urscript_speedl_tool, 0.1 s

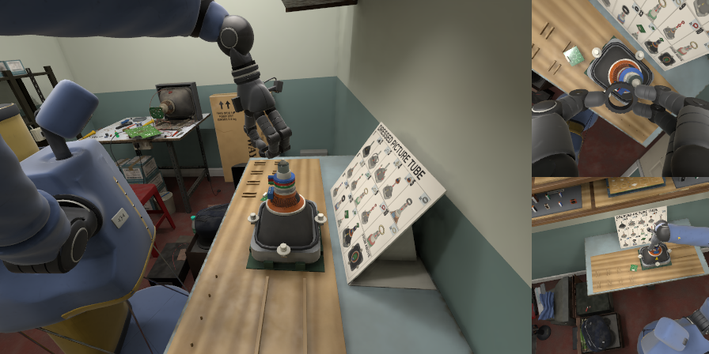R -12 245 582, 19 98 -1, 50 -11 -86, 41, tips 0 -33 158, 15 30 160, -15 30 160. Base. Camera 522, -4 48 88, 100 8 0

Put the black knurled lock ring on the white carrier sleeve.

speedl(in_tool([0.044, 0.073, 0.049, 0.14, -0.18, -0.02]), a=5)
rq_move(210)
set_thumb([0.000, 0.000, 0.000])
set_index([0.000, 0.000, 0.000])
set_middle([0.000, 0.000, 0.000])
set_base([0.000, 0.000, 0.00])
